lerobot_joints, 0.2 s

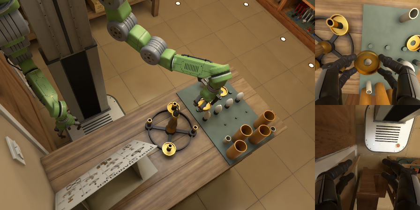R joints -9 -32 -7 104 158 76 73, 172 -185 702, 0 0 -100, -8 100 -1, 70, tips 18 -43 147, 18 43 147, -18 43 147, -18 -43 147. L joints 28 9 49 50 128 137 13, 511 433 993, 0 0 -100, -6 100 1, 49, tips 19 32 146, 18 -33 146, -18 -34 146, -18 33 146. Torso joints 827. Base. Camera 834 -142 2029, -37 31 -88, 53 85 8
{"right_j1.pos": -8.6, "right_j2.pos": -32.1, "right_j3.pos": -7.3, "right_j4.pos": 103.8, "right_j5.pos": 158.4, "right_j6.pos": 75.7, "right_j7.pos": 72.7, "right_grip.pos": 55, "right_thumb_x.pos": 18.4, "right_thumb_y.pos": -43.4, "right_thumb_z.pos": 146.9, "right_index_x.pos": 18.4, "right_index_y.pos": 42.5, "right_index_z.pos": 146.8, "right_middle_x.pos": -18.4, "right_middle_y.pos": 42.5, "right_middle_z.pos": 146.8, "right_ring_x.pos": -18.4, "right_ring_y.pos": -42.5, "right_ring_z.pos": 146.8, "left_j1.pos": 28.5, "left_j2.pos": 9.1, "left_j3.pos": 48.5, "left_j4.pos": 49.9, "left_j5.pos": 127.6, "left_j6.pos": 137.4, "left_j7.pos": 12.8, "left_grip.pos": 39, "left_thumb_x.pos": 19.1, "left_thumb_y.pos": 32.2, "left_thumb_z.pos": 146.3, "left_index_x.pos": 18.4, "left_index_y.pos": -33.0, "left_index_z.pos": 146.3, "left_middle_x.pos": -18.4, "left_middle_y.pos": -33.5, "left_middle_z.pos": 146.2, "left_ring_x.pos": -18.4, "left_ring_y.pos": 33.1, "left_ring_z.pos": 146.4, "t1.pos": 826.9, "forward.pos": 0.0, "left.pos": 0.0, "turn_left.pos": 0.0}

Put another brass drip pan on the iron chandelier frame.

{"right_j1.pos": -8.4, "right_j2.pos": -32.1, "right_j3.pos": -7.3, "right_j4.pos": 103.8, "right_j5.pos": 158.5, "right_j6.pos": 75.7, "right_j7.pos": 72.6, "right_grip.pos": 56, "right_thumb_x.pos": 18.4, "right_thumb_y.pos": -43.2, "right_thumb_z.pos": 146.9, "right_index_x.pos": 18.4, "right_index_y.pos": 42.9, "right_index_z.pos": 146.8, "right_middle_x.pos": -18.4, "right_middle_y.pos": 42.9, "right_middle_z.pos": 146.8, "right_ring_x.pos": -18.4, "right_ring_y.pos": -42.9, "right_ring_z.pos": 146.8, "left_j1.pos": 23.1, "left_j2.pos": 12.2, "left_j3.pos": 45.8, "left_j4.pos": 50.6, "left_j5.pos": 125.9, "left_j6.pos": 139.7, "left_j7.pos": 26.0, "left_grip.pos": 27, "left_thumb_x.pos": 18.6, "left_thumb_y.pos": 19.1, "left_thumb_z.pos": 143.5, "left_index_x.pos": 18.4, "left_index_y.pos": -13.3, "left_index_z.pos": 141.4, "left_middle_x.pos": -18.4, "left_middle_y.pos": -13.7, "left_middle_z.pos": 141.6, "left_ring_x.pos": -18.4, "left_ring_y.pos": 13.1, "left_ring_z.pos": 141.7, "t1.pos": 826.9, "forward.pos": 0.0, "left.pos": 0.2, "turn_left.pos": 0.0}
